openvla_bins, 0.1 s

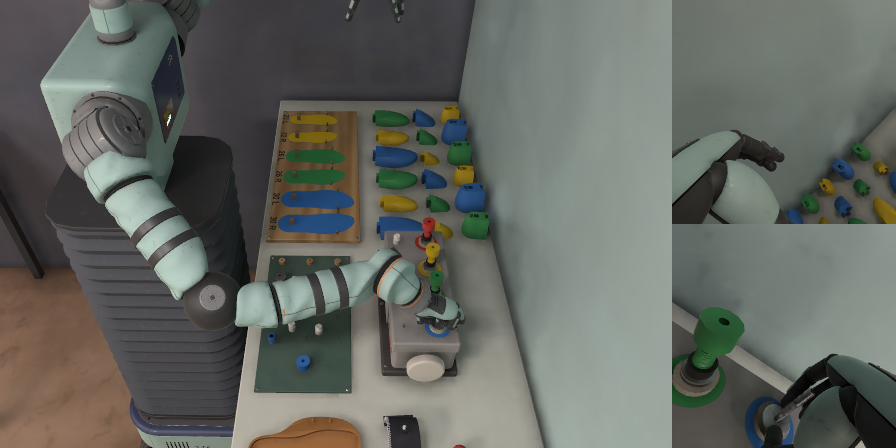R 194 192 1110, 6 61 79, 98 11 -15, 11, tips 15 22 91, 15 54 92, 5 38 54. L 75 -417 1183, 0 72 70, -100 -1 1, 81, tips 13 10 103, 18 -89 104, 3 -90 105. Base. Camera 1873, 0 -72 -70

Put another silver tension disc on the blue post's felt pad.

128 128 128 128 128 128 0 128 128 128 128 128 128 128 128 128 128 128 128 128 128 128 255 128 128 128 128 128 128 128 128 128 128 128 128
